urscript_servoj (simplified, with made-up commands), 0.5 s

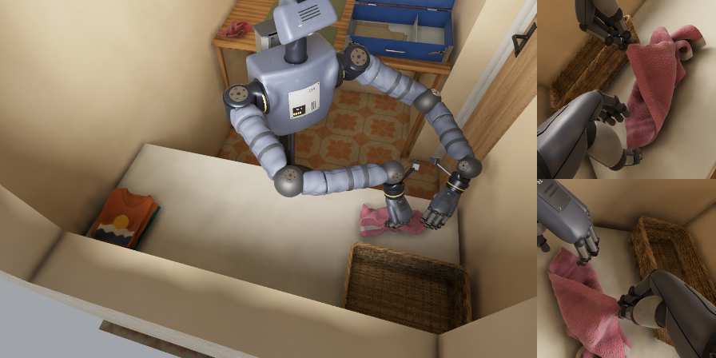R joints 81 0 -88 74 55 -79 70, 571 108 107, -18 -1 -98, 98 11 -18, 0, tips 14 44 125, 23 55 127, 4 46 125, -13 47 122, -28 49 109. L joints 55 47 -57 72 100 -62 -57, 603 260 45, 3 -7 -100, -39 92 -7, 54, tips 15 -12 125, 21 -81 126, 4 -81 126, -13 -82 122, -28 -83 110. Torso joints 658. Base. Camera 861 -452 1110, -53 20 -82, 43 90 -6
right: servoj([1.4056, 0.0043, -1.5341, 1.2832, 0.9684, -1.3785, 1.2151])
right: rq_move(255)
right: set_thumb([0.014, 0.044, 0.125])
right: set_index([0.023, 0.055, 0.127])
right: set_middle([0.004, 0.046, 0.125])
right: set_ring([-0.013, 0.047, 0.122])
right: set_little([-0.028, 0.049, 0.109])
left: servoj([0.9570, 0.8197, -0.9935, 1.2546, 1.7436, -1.0905, -1.0018])
left: rq_move(113)
left: set_thumb([0.015, -0.012, 0.125])
left: set_index([0.021, -0.081, 0.126])
left: set_middle([0.004, -0.081, 0.126])
left: set_ring([-0.013, -0.082, 0.122])
left: set_little([-0.028, -0.083, 0.110])
set_torso([0.658])
set_base([0.000, 0.000, 0.0000])

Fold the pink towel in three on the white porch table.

right: set_thumb([0.019, 0.081, 0.106])
right: set_index([0.018, 0.030, 0.116])
right: set_middle([0.005, 0.037, 0.120])
left: servoj([0.9377, 0.8065, -0.9914, 1.2313, 1.7417, -1.0766, -1.0266])
left: rq_move(110)
left: set_index([0.021, -0.082, 0.126])
left: set_little([-0.028, -0.083, 0.109])
set_base([0.000, 0.000, 0.0002])
